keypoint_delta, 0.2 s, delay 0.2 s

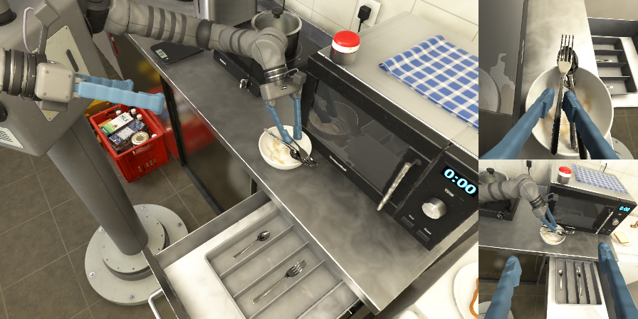R -178 377 442, 76 54 37, 60 -36 -71, 124. L 145 675 612, 27 77 -58, -91 0 -43, 14. Camera 1660, -1 79 62, 100 1 0

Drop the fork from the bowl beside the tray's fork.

L500500500513500506487500494
